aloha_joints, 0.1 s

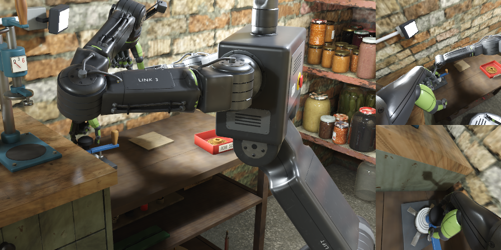R joints 65 22 -76 70 48 -54 32, 626 -79 106, -1 -1 -100, 94 34 -1, 38, tips 15 10 124, 15 83 126, 7 44 73, -10 40 64, -21 39 59. L joints 92 44 -63 127 87 -76 61, 367 34 404, -15 -28 -95, -86 52 -1, 25, tips 15 -19 124, 15 -75 125, 6 -44 74, -10 -40 66, -21 -39 60. Torso joints 406. Base. Camera -222 1167 750, 33 -87 -37, -93 -36 1
[1.600, 0.761, -1.096, 2.222, 1.511, -1.326, 1.068, 0.26, 0.015, -0.019, 0.124, 0.015, -0.075, 0.125, 0.006, -0.044, 0.074, -0.010, -0.040, 0.066, -0.021, -0.039, 0.060, 1.135, 0.391, -1.320, 1.220, 0.843, -0.938, 0.561, 0.40, 0.015, 0.010, 0.124, 0.015, 0.083, 0.126, 0.007, 0.044, 0.073, -0.010, 0.040, 0.064, -0.021, 0.039, 0.059, 0.406, 0.000, 0.000, 0.000]

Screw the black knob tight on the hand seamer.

[1.600, 0.760, -1.097, 2.221, 1.510, -1.326, 1.068, 0.27, 0.015, -0.019, 0.124, 0.015, -0.074, 0.125, 0.006, -0.044, 0.074, -0.010, -0.040, 0.066, -0.021, -0.039, 0.060, 1.154, 0.401, -1.310, 1.110, 1.195, -0.835, -0.006, 0.39, 0.015, 0.010, 0.124, 0.015, 0.083, 0.126, 0.007, 0.044, 0.073, -0.010, 0.040, 0.066, -0.021, 0.039, 0.059, 0.406, 0.000, 0.000, 0.000]
